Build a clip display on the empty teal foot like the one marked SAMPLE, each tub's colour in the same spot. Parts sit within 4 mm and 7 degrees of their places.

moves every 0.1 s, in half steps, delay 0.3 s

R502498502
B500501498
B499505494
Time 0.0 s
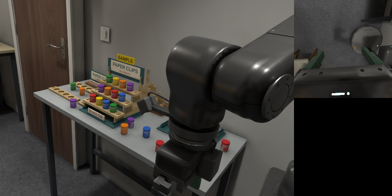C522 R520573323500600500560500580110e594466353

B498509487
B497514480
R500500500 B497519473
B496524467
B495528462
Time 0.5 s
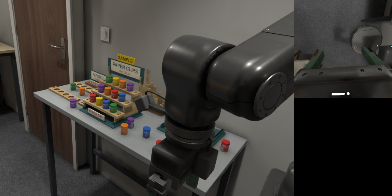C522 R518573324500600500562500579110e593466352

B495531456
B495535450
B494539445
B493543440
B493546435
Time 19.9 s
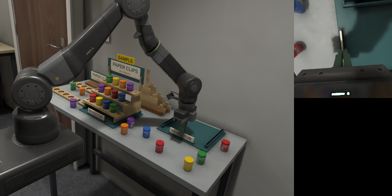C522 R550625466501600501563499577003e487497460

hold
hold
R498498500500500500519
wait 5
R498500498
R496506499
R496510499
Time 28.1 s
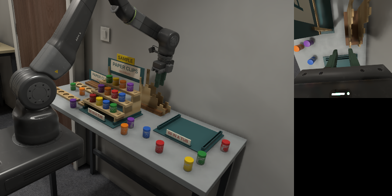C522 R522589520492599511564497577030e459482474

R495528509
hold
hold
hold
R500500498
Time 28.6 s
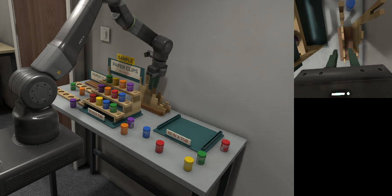C522 R517599534489598514563496577030e461487483

hold
R499500496
R501500494
hold
hold
hold
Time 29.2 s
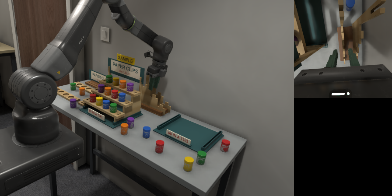C522 R518599533489598514563496577030e461487483

R496520503
R497542505
R496556503
R498554500
R500552498
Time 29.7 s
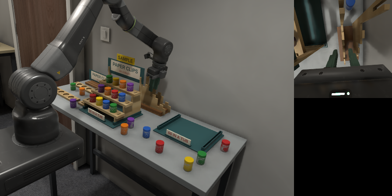C522 R517602534489598514563496577030e461488483

R500544498
R498526498
hold
hold
hold
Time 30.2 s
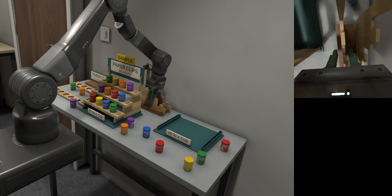C522 R518616534489598514563496577030e466495488

hold
hold
hold
R498496500
hold
hold
hold
R500500498500500500470
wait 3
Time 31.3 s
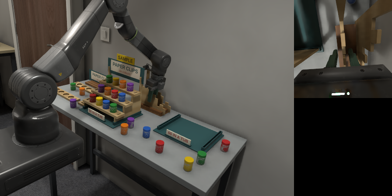C522 R517616534489598514563496577030e466495489

hold
hold
R498488498
R498470498
R500452498
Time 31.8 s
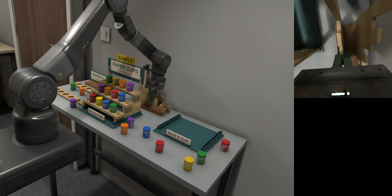C522 R517616534489598514563496577006e466495489

R502440498500502500500
R512438486500510500500
R529444467500522500500
R543456451500530500500
R550468444500534500500
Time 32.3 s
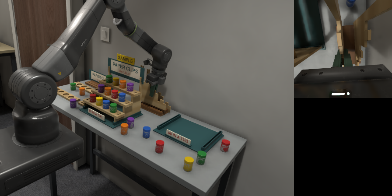C522 R518607534489598514564496577006e464491486

R552480444498536502500
R552484444498536502500
R552488444500536500500
R552490444500536498500
R550494442500536500500
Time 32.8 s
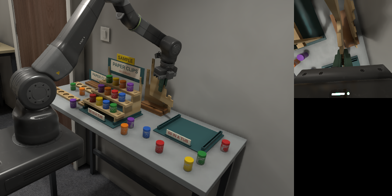C522 R529597522492598516582497557006e465487476

R550498442500536500500
R552498442500536500500
R552500444498536500500
R550502444498536500500
R550504444500536500500
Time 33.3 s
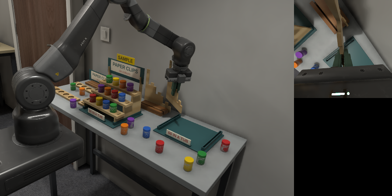C522 R545595505498598518597498522006e473487468

R552502442500536500500
R550504442500536500500
R550508444500536500500
R550510444500536500500
R550512444500536500500
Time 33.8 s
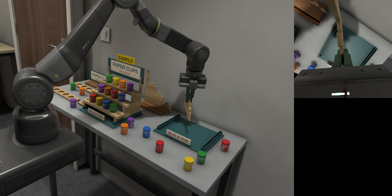C522 R560596489503599517599499488006e481491461

R550514442500536500500
R550518442500536500500
R550524444500536500500
R543530451500532500500
R533536463500524498500
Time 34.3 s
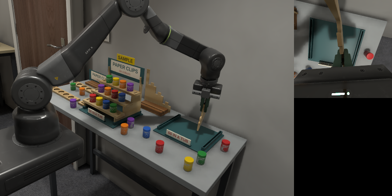C522 R574600474508599515590500456006e490498456

R519530477500514498500
R506514489
hold
R496498501500500500500
hold
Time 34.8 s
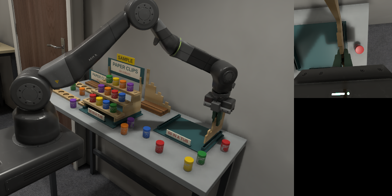C522 R584609464511599513578500437006e496505453

R496500501
R496504501502500500500
R496506501
R496508501
R496508501
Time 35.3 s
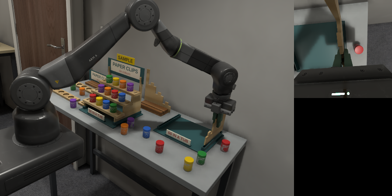C522 R584609464511599513577500437006e496505453

R496510501
R498508500
R498508500
R498508500
R498508500
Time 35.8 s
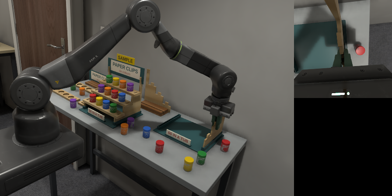C522 R583612464511599513577500437006e497506453

R498508500
R496508501
R496506501
hold
hold
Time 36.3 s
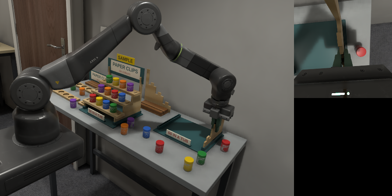C522 R584615464511599514577500437006e498507453

R498500498500500500510
R498500498500500500505
hold
hold
hold
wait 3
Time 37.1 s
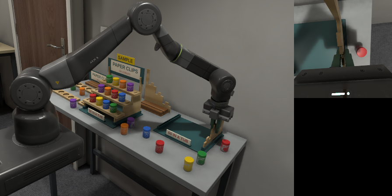C522 R583616464511599513577500437011e499508453

hold
hold
R496498501
hold
R496496501
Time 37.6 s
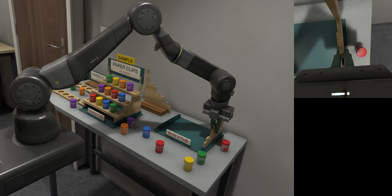C522 R583616464511599513577500437011e499508453

hold
hold
R498498500500500500519
hold
hold
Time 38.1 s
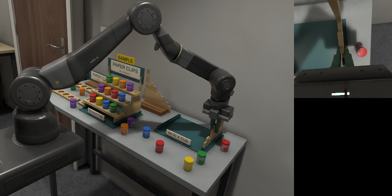C522 R583616464511599513577500437011e498508453

hold
hold
R498486498
R498466498
R496442501
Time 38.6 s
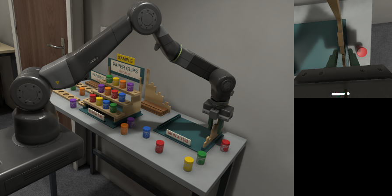C522 R583616464511599513577500437030e498508453

R496422501
R491416507500490498500
R482420515500478498500
R464438532500470500500
R451456548500466500500
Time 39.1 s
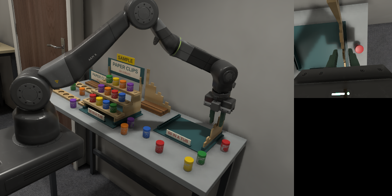C522 R583605464511599513577500436030e495503452

R442472559500464498500
R438480562500462498500
R438486562500462498500
R438490562500464498500
R438494562500464498500
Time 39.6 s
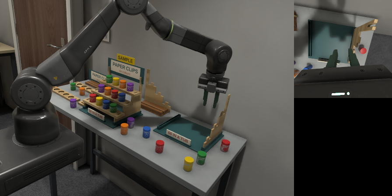C522 R572590476508598516593499463030e483491456

R441496563500464498500
R441498565500464500500
R441498565500464500500
R441500565500464498500
R441504565500464498500
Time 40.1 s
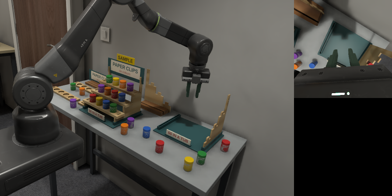C522 R558588491504598517600497494030e475487461

R443504567500462498500
R445506567502462498500
R447506567502464500500
R450508568502464500500
R452512570502464498500
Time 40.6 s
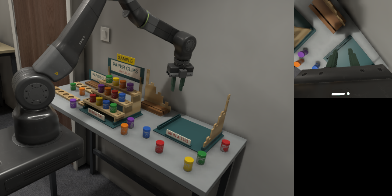C522 R542589509499598517596496528030e468485469

R454514572502464498500
R460516573502464498500
R469520573502464500500
R477524564502470500500
R487528548500478500500
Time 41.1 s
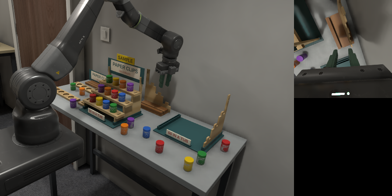C522 R528593530494598517579494562030e463487480

R494520527500486500500
hold
hold
hold
hold
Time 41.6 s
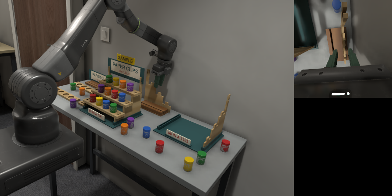C522 R525599543491598516563494577030e464493488

hold
R502500498
hold
hold
hold
R500520498
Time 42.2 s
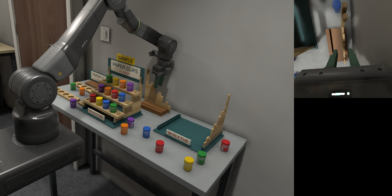C522 R525599543491598516563493577030e465493488

R500542500
R500556500
R498556498502500498500
R498552498
R498544498
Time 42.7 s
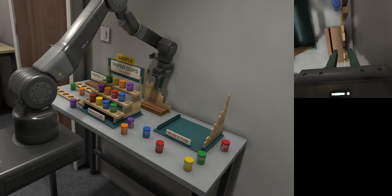C522 R525604543491598516563493577030e466495489

R500526498
hold
hold
hold
R498498500500500500470
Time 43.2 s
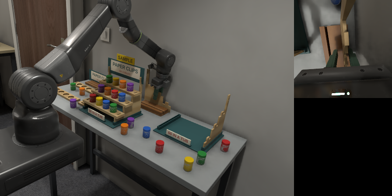C522 R525616543492598517563492577030e469501492

hold
hold
hold
hold
hold
R498496498
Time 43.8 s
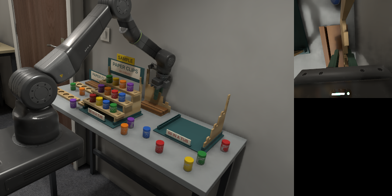C522 R525616543492598517563492577006e469501492

R498480498
R498460498500500500500
R499444496500504500500
R501440494500510500500
R506450483500522500500
R508464473498532502500
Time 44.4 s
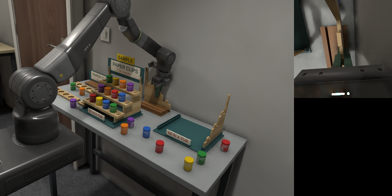C522 R525612543492598517563492577006e468499491

R509476466498538502500
R511480464498538502500
R512486460498538502500
R514490457500538500500
R512494458500538500500
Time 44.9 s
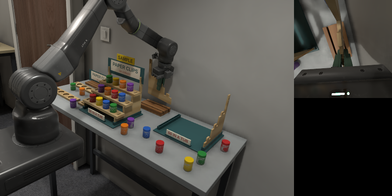C522 R527601538495598517579494561006e465492485

R512494458498538502500
R512496458498538502500
R512498458500538502500
R512500456500538500500
R512502456500538500500
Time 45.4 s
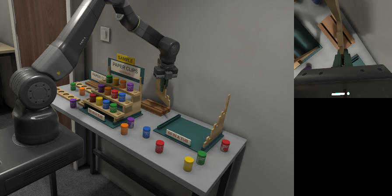C522 R531599526500598517597496525006e465487478

R512504458500538502500
R512504458500538502500
R512506458500538502500
R512508458500538502500
R512512460500538502500
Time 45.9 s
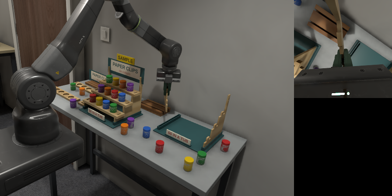C522 R534599516504598517600497493006e465485474

R510514460500538500500
R509518462500538500500
R509520466500538500500
R506526475500532502500
R504526483500522502500
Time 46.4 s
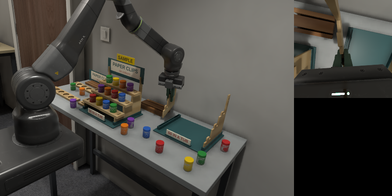C522 R538603505508599515591499458006e467484470

R499516492500512500500
R498504498
hold
hold
hold
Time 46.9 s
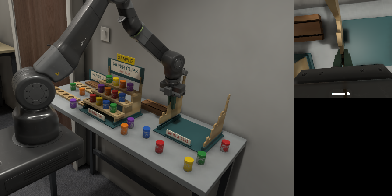C522 R540609499511599513577500436006e470486470

hold
hold
R496498501
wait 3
R498500498
R498504498
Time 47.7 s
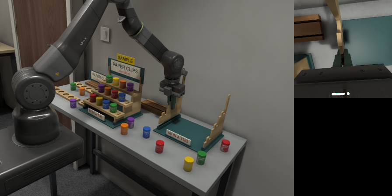C522 R540609499511599513577500436006e470486470

R498508500
R498508500
R498508500
R498508498
R498508498
R498508498
